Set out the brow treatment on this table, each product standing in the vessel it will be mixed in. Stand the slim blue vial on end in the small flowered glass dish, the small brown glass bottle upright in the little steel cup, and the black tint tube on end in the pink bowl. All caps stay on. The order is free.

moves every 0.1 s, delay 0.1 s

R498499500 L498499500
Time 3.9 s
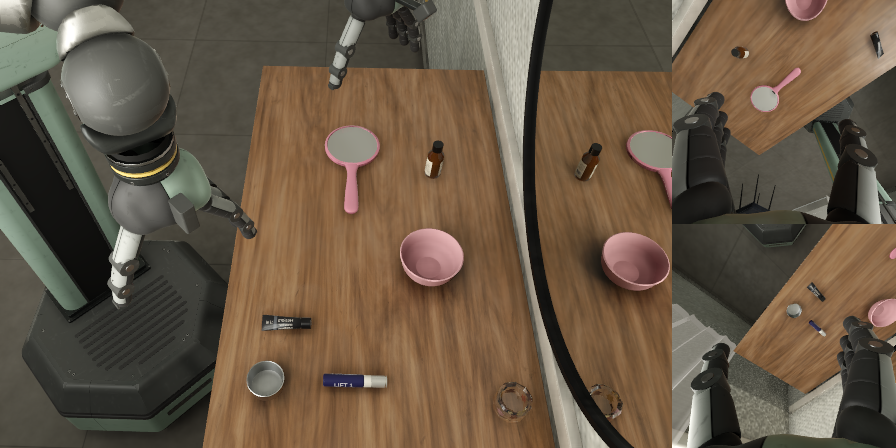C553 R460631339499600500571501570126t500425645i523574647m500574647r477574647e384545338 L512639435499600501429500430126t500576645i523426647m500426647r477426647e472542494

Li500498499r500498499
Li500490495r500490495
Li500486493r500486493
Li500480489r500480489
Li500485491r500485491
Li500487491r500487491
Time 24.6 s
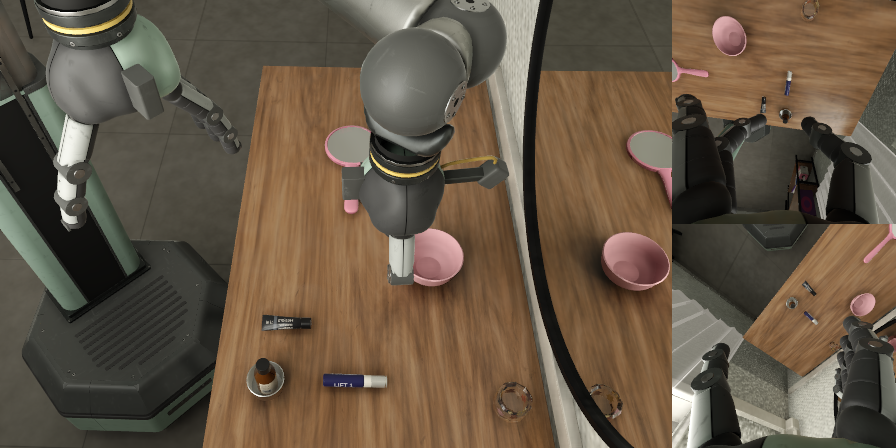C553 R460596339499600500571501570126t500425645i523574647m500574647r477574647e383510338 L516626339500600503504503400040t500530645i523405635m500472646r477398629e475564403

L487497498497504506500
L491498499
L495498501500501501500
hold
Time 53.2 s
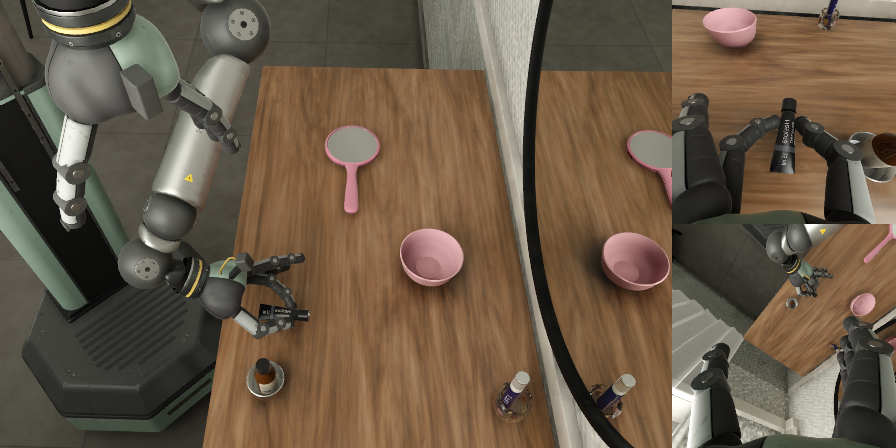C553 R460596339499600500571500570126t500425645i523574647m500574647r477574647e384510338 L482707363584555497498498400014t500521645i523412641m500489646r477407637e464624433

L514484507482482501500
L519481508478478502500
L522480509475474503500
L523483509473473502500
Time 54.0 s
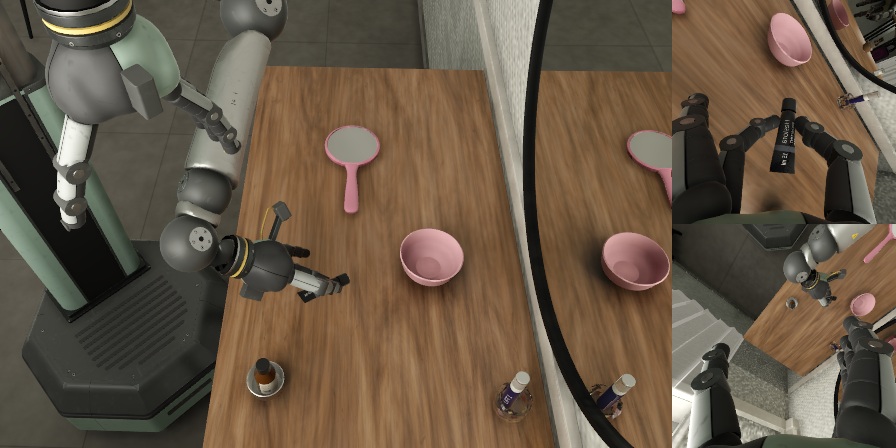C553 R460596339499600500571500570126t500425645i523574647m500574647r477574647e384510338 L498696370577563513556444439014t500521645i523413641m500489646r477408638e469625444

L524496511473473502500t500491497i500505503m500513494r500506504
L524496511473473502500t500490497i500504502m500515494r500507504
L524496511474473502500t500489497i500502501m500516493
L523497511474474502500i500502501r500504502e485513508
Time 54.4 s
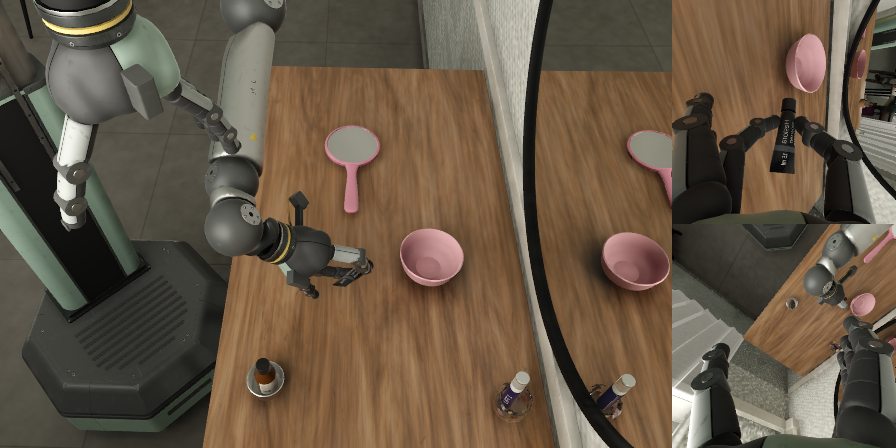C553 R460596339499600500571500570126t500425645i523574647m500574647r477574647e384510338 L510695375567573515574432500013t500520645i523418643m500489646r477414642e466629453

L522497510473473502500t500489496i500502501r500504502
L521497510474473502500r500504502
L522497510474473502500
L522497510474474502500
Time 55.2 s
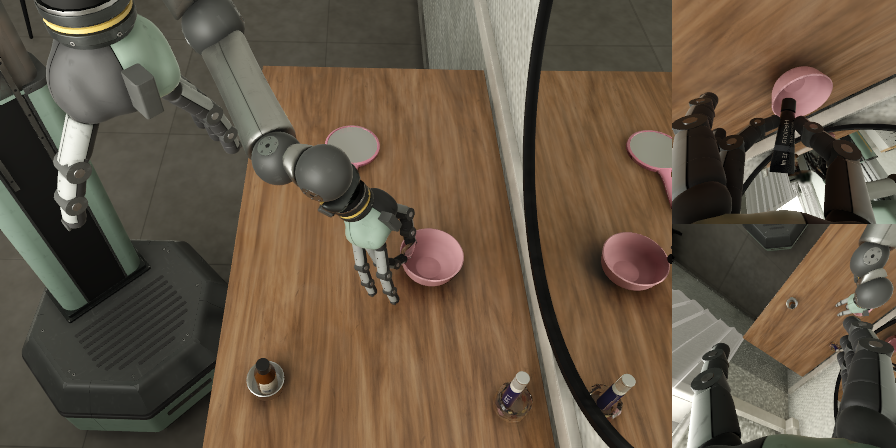C553 R460596339499600500571501570126t500425645i523574647m500574647r477574647e384510338 L532693385553585500536478591013t500520645i523421644m500489646r477422645e444642453

L521503510480479501500
L516502507485485500500
L509501505491491500500
L504499503t500491497m500514494
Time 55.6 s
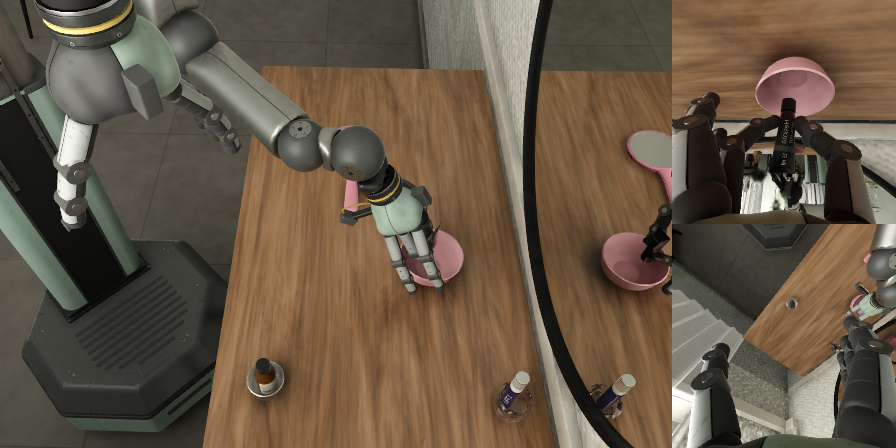C553 R460596339499600500571501570126t500425645i523574647m500574647r477574647e384510338 L540695389553584492509504600013t500520645i523422645m500489646r477422645e438643447

Lt500495498m500509496
L499498500i500498499m500508497r500498499
L499499500500500500500i500496498r500496498
Li500495497r500495498
Lr500496498
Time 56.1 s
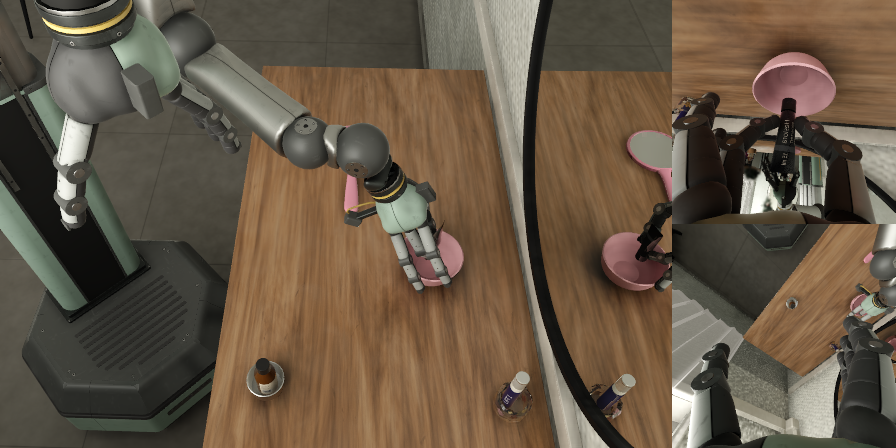C553 R460596339499600500571501570126t500425645i523574647m500574647r477574647e384510338 L541695389553584491507506600014t500521645i523420644m500489646r477420644e438643447

L500499500
L501501500
L501506501i500498499r500498499
L501510501500501500500
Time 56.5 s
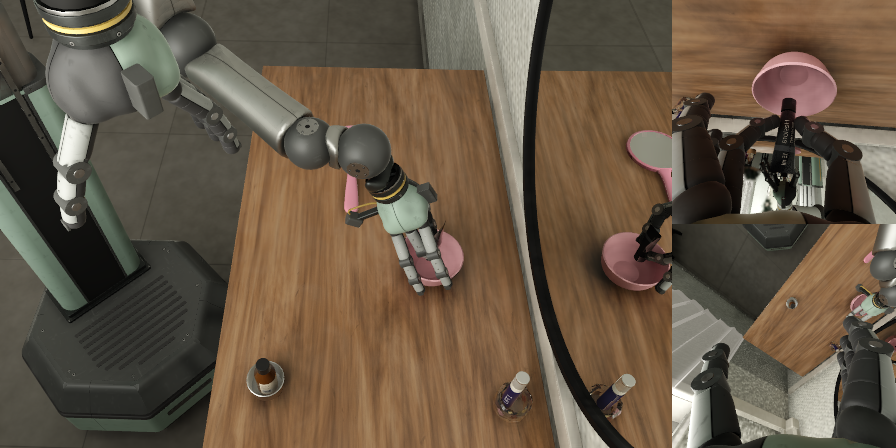C553 R460596339499600500571501570126t500425645i523574647m500574647r477574647e384510338 L542696389553584492507506600014t500521645i523417642m500489646r477417643e439643446

L501515500
L501517500
L499518501e500498491
L498516501
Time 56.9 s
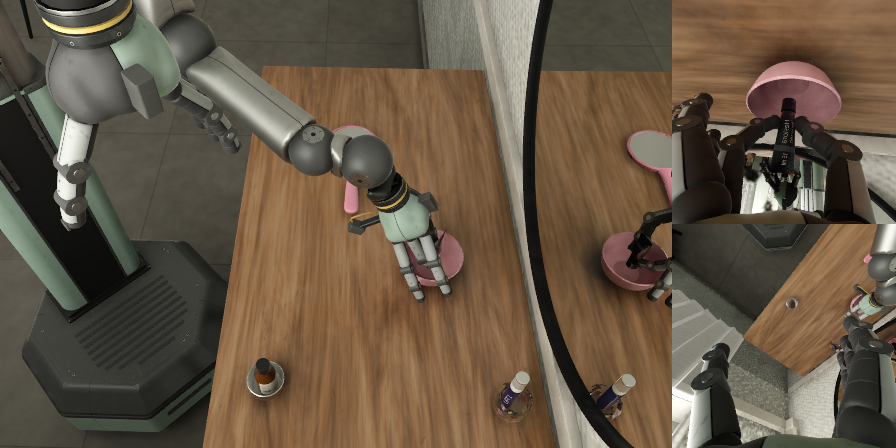C553 R460596339499600500571501570126t500425645i523574647m500574647r477574647e384510338 L543703389553584491508505600014t500521645i523416642m500489646r477416642e438642444

L498511500
L499507500
L499504500
L498502501
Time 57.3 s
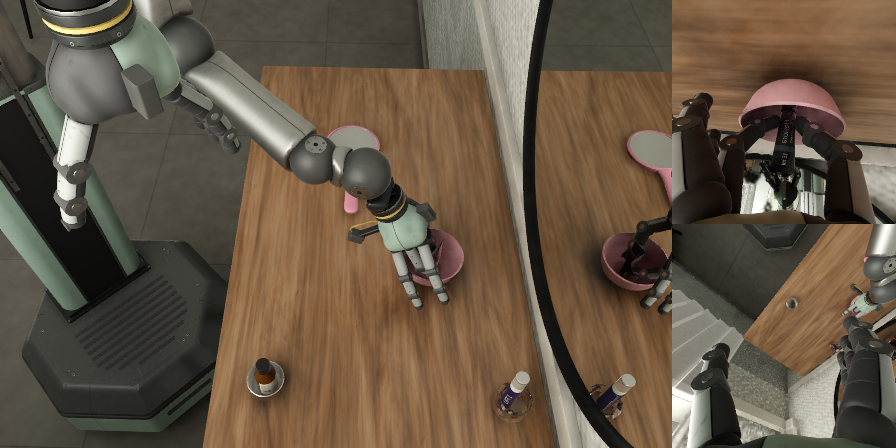C553 R460596339499600500571501570126t500425645i523574647m500574647r477574647e384510338 L543708389553584491508506600014t500521645i523416642m500489646r477416642e438642443

Li500501501m500509496r500501501
L499501500t500493498i500503502m500511495r500503502
Lt500492498i500504502m500513495r500505502
Lt500491497i500504502m500514494r500503501
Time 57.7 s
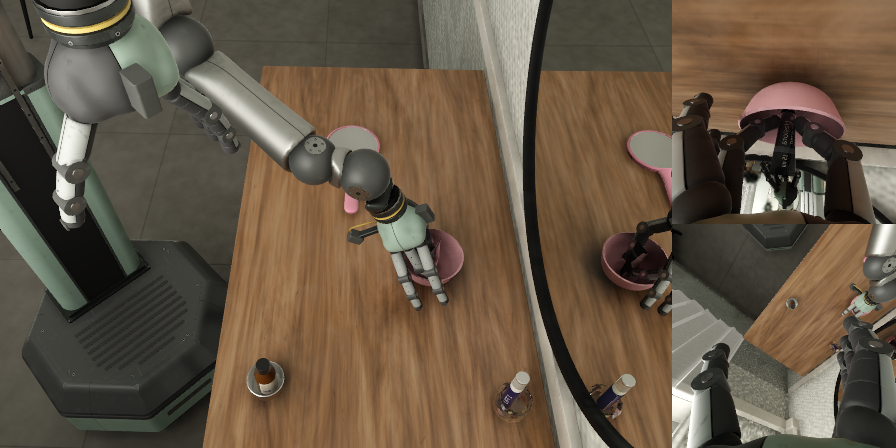C553 R460596339499600500571500570126t500425645i523574647m500574647r477574647e384510338 L543709389553584491508506600013t500520645i523418643m500489646r477417643e438642443

Lt500493498m500511496
L499499501t500498500i500499500m500504499r500498499
Lt500501500i500498499m500499500r500498499
L499499501i500498499
L499499502t500501500m500499500
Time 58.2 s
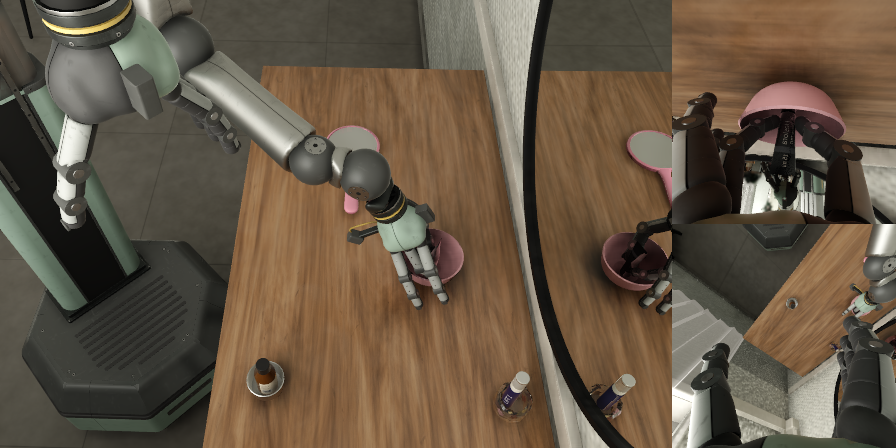C553 R460596339499600500571501570126t500425645i523574647m500574647r477574647e384510338 L543708389553584491508506600015t500521645i523419644m500488646r477419643e438642443

Lt500501500m500499500r500499500
Lt500503500m500497500
L499498501t500504500m500496500
Lt500503500i500496498r500497498
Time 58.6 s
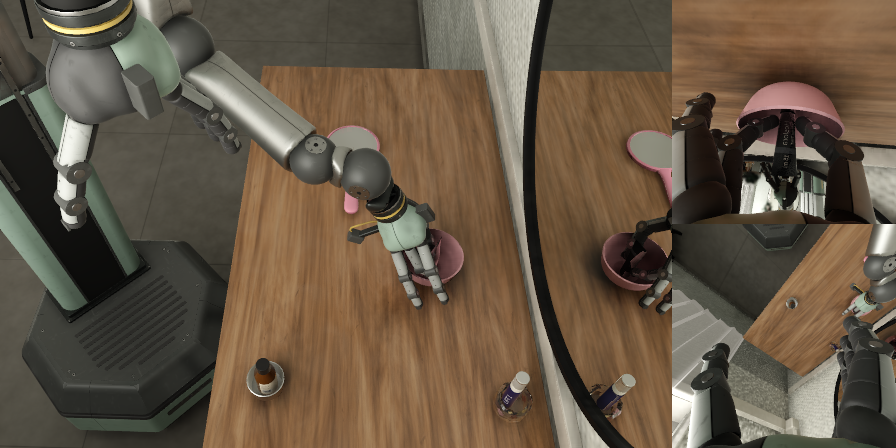C553 R460596339499600500571501570126t500425645i523574647m500574647r477574647e384510338 L543709390553584491508506600020t500523645i523418643m500486646r477417643e438642443

Lt500501500i500490494m500495500r500491494
Lt500499500i500487492m500495500r500487491
Lt500498500i500487491r500488492
Lt500497500i500489492r500491494
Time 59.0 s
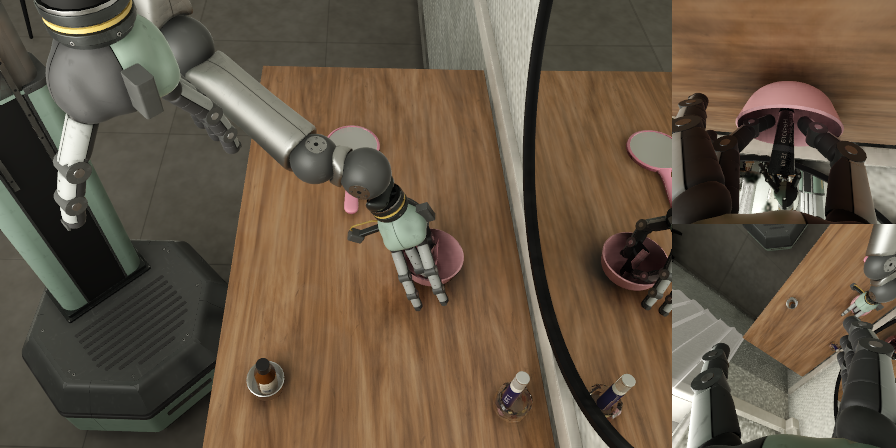C553 R460596339499600500571501570126t500425645i523574647m500574647r477574647e384510338 L543708390553584491508506600026t500525645i523410639m500481646r477410638e438642443

Lt500498500r500494496
Lr500496496
L499498499i500498498r500497498
hold
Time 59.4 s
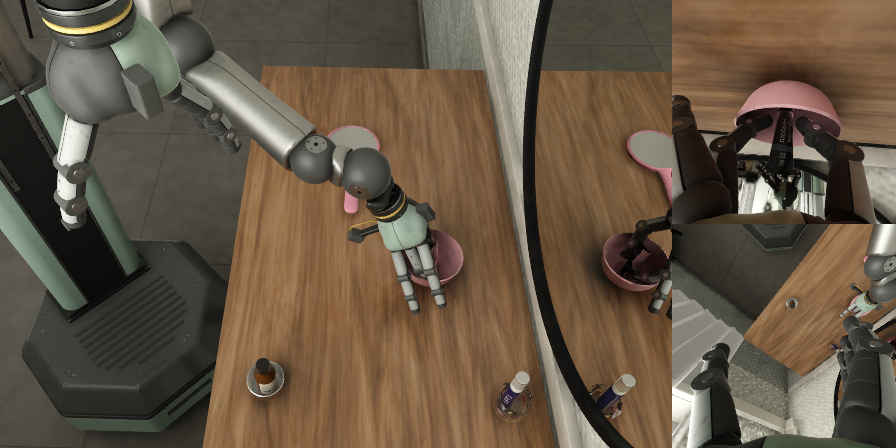C553 R460596339499600500571501570126t500425645i523574647m500574647r477574647e384510338 L543708390553584491508506600026t500523645i523400631m500479646r477400632e438642443

L498498500r500498498
Li500499499
L498498500i500499499
L498497500
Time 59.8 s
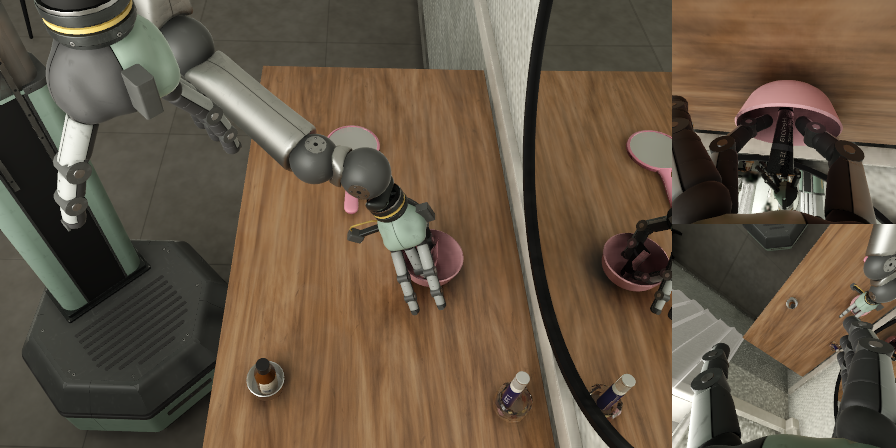C553 R460596339499600500571501570126t500425645i523574647m500574647r477574647e384510338 L543708390553584491508506600026t500523645i523398630m500479646r477398630e438642443

L496494501
L494491501r500499500
L491486502
L489480502
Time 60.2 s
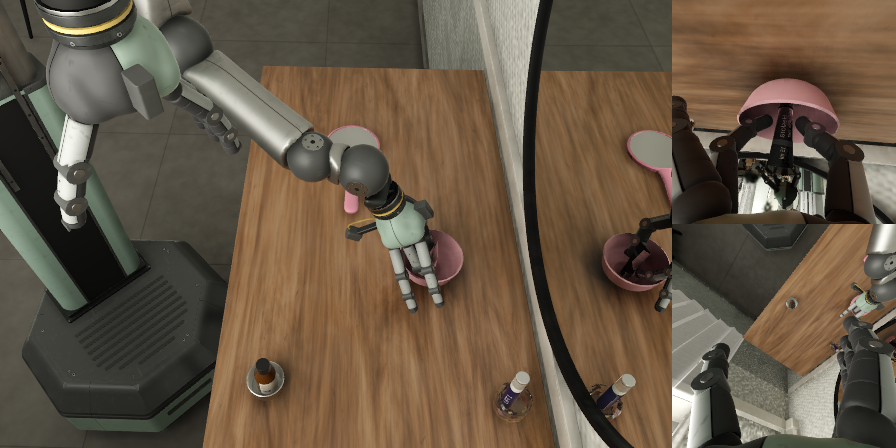C553 R460596339499600500571501570126t500425645i523574647m500574647r477574647e384510338 L541706390553584491508506600026t500523645i523398629m500479646r477397629e436643445

L486475503
L484470503
L482466503
L481464504
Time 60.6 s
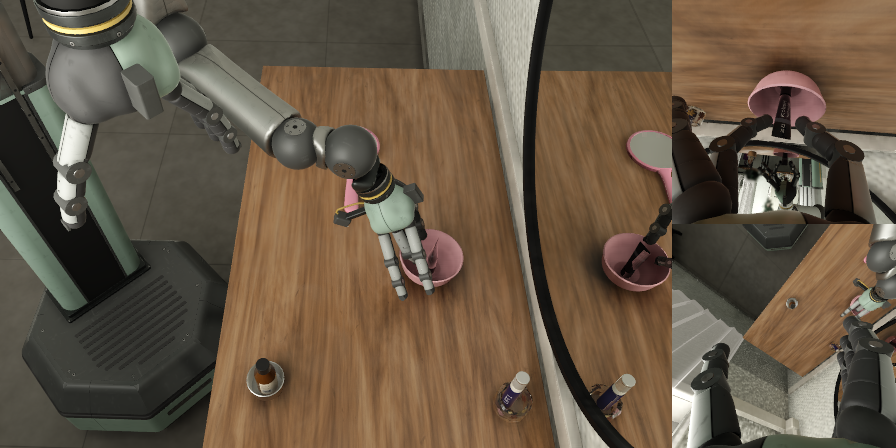C553 R460596339499600500571501570126t500425645i523574647m500574647r477574647e384510338 L535694391553584491508506600026t500523645i523398629m500479646r477397629e434645452

L481466504
L484469503
L487475502
L491483502
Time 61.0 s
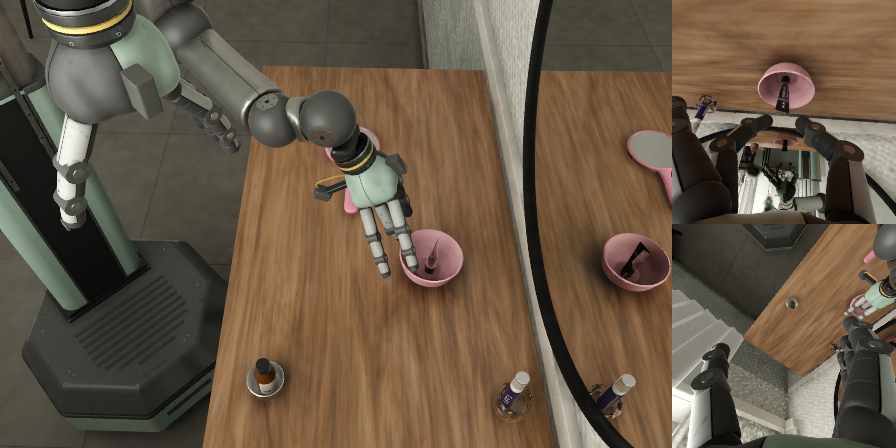C553 R460596339499600500571501570126t500425645i523574647m500574647r477574647e384510338 L527681392553584491508506599026t500523645i523398629m500479646r477397629e438644460

L495490501
hold
hold
hold
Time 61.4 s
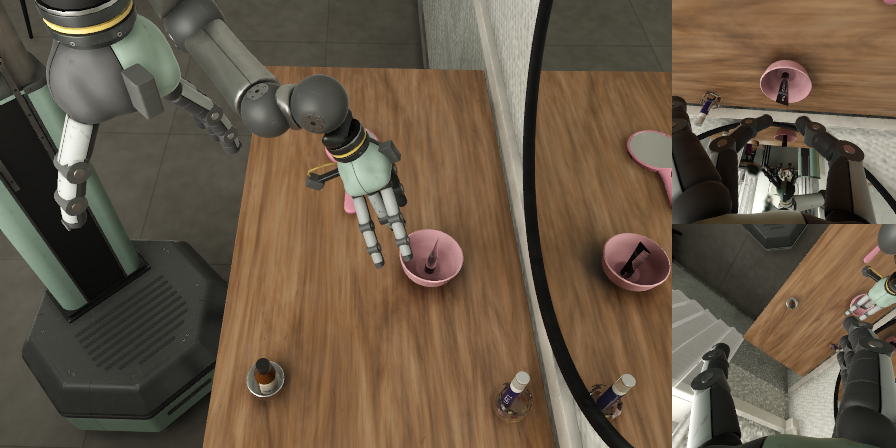C553 R460596339499600500571501570126t500425645i523574647m500574647r477574647e384510338 L526678393553585491508506600026t500523645i523398629m500479646r477397629e440644462

hold
hold
hold
hold
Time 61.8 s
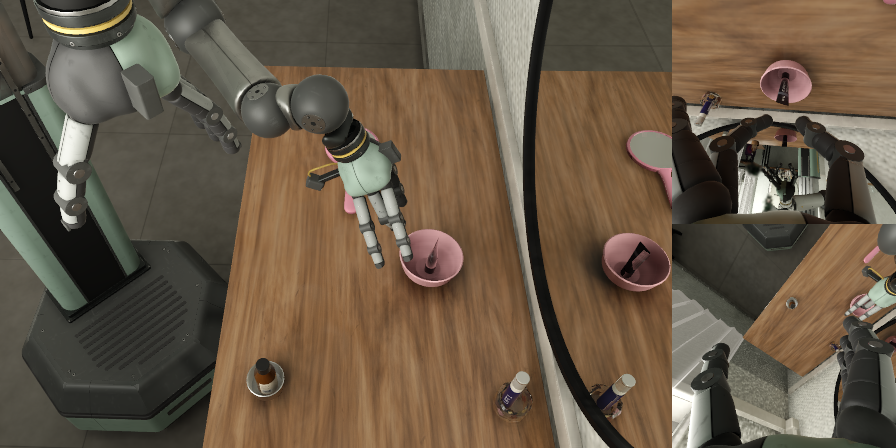C553 R460596339499600500571501570126t500425645i523574647m500574647r477574647e384510338 L526678393553585491508506600026t500523645i523398629m500479646r477397629e440644462

hold
hold
hold
hold
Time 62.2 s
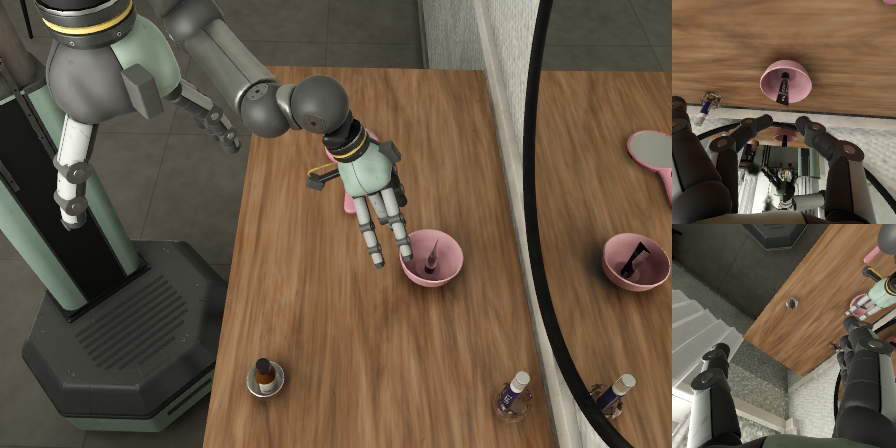C553 R460596339499600500571501570126t500425645i523574647m500574647r477574647e384510338 L526678393553585491508506600026t500523645i523398629m500479646r477397629e440644462

done
